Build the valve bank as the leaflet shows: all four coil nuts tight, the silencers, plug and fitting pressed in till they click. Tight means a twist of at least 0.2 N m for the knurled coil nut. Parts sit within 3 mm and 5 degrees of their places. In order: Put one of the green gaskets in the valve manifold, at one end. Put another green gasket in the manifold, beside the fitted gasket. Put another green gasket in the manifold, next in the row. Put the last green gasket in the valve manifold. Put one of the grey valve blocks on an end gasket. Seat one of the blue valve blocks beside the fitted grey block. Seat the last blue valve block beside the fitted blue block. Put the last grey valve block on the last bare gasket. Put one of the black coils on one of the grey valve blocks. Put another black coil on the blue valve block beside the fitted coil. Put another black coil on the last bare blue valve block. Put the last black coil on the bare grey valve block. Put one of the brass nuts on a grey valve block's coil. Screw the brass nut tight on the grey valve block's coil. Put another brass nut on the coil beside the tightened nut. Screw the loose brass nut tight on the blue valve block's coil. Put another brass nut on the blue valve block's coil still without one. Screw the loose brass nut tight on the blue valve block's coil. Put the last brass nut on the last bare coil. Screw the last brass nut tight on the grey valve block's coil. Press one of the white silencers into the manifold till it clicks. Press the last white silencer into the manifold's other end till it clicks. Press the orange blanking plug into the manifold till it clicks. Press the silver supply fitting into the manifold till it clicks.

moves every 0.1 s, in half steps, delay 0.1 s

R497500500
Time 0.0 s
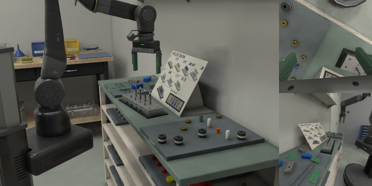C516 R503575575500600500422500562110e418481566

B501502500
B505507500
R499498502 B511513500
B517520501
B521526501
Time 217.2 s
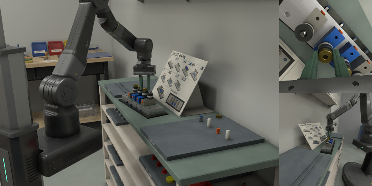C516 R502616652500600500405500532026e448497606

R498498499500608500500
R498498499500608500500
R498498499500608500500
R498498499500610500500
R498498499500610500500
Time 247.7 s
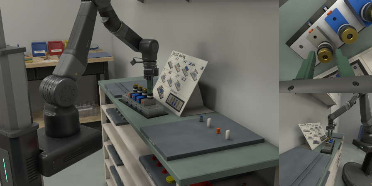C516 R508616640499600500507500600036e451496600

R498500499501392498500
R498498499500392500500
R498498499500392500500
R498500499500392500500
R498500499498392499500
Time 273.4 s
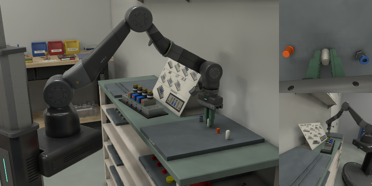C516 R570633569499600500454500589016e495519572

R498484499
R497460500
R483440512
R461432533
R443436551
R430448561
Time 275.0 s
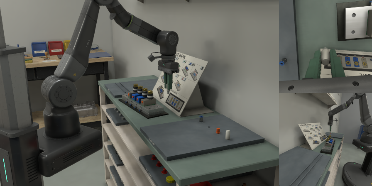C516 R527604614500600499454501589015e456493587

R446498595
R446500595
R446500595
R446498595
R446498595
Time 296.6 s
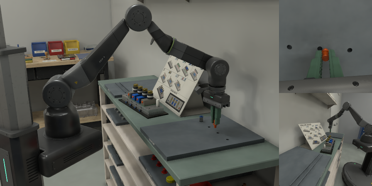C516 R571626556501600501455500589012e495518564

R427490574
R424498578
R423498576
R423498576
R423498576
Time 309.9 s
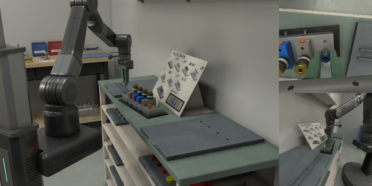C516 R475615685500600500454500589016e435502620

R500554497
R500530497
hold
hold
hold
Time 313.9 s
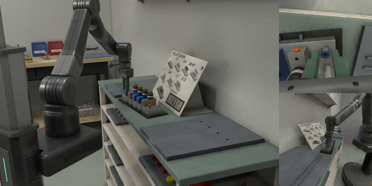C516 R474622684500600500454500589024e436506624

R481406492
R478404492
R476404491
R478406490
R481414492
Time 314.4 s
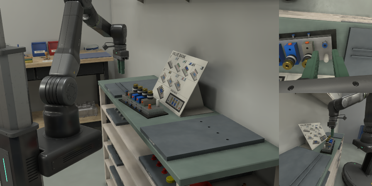C516 R469596682500600500454500589024e430495611

R485430493
R489456494
R495480496
hold
hold
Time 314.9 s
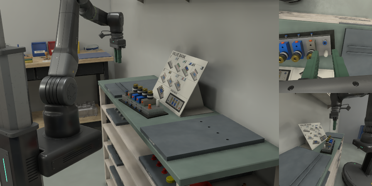C516 R466583681500600500454500589024e426491604

hold
hold
hold
hold
hold
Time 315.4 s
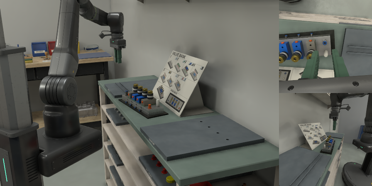C516 R466584681500600500454500589024e426491604

hold
hold
hold
hold
hold
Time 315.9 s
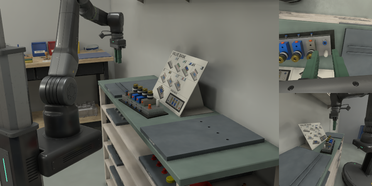C516 R466584681500600500454500589024e426491604

done
